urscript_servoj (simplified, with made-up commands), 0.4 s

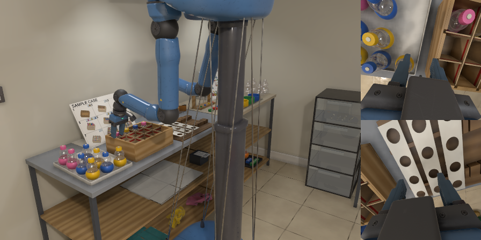R joints 10 12 87 0 -99 0, 505 -292 151, 0 0 -100, -17 -98 0, 68. L joints -2 -6 109 0 -88 1, 455 204 164, 26 -1 -97, -1 -100 1, 44. Torso joints 845. Base. Camera -754 1197 740, 58 -75 -32, -79 -61 -3
right: servoj([0.1774, 0.2099, 1.5155, -0.0007, -1.7239, -0.0026])
right: rq_move(72)
left: servoj([-0.0306, -0.1036, 1.8998, -0.0010, -1.5335, 0.0261])
left: rq_move(136)
set_torso([0.845])
set_base([0.000, 0.000, 0.0000])

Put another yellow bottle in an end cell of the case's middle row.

right: servoj([0.1771, 0.2123, 1.5109, -0.0013, -1.7222, -0.0023])
left: servoj([0.1187, -0.2435, 1.9640, 0.0332, -1.4634, -0.1216])
